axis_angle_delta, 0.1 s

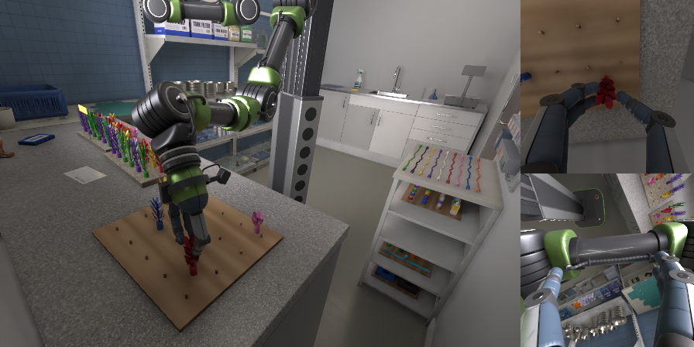R 258 -221 1550, 0 0 -100, 100 0 0, 126, tips 0 -75 146, 12 74 147, -12 74 147. L 513 662 1004, 0 0 -100, -23 97 0, 24, tips 0 21 145, 12 -19 146, -12 -20 147. Base. Camera 558 1020 1324, -40 -80 -45, -91 41 6

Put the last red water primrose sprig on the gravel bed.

right position: 0.0 0.0 0.0; rotation: 0.84 -0.51 -0.17 0.1
left position: 0.0 0.0 -0.3; rotation: 0.59 -0.78 -0.20 0.1; gripper: 1.7; thumb: 0.0 -0.3 0.0; index: 0.0 0.3 0.0; middle: 0.0 0.4 0.0
base: 0.0 0.0 0.0
